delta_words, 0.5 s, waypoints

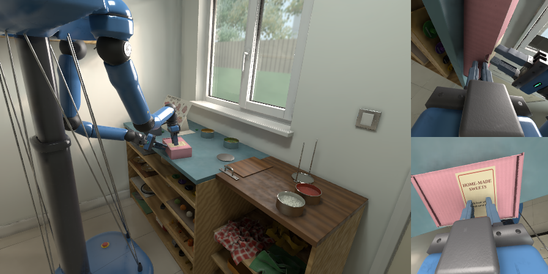R -172 519 1337, 14 99 7, 43 0 -90, 30. L -236 542 1304, 92 36 15, 34 -93 16, 10. Base. Camera 1416, 2 33 94, 100 -5 0

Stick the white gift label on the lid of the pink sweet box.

R left 16 down 4 near 8 tipleft 1 L right 1 down 2 tipaway 0 open 1 B500499500
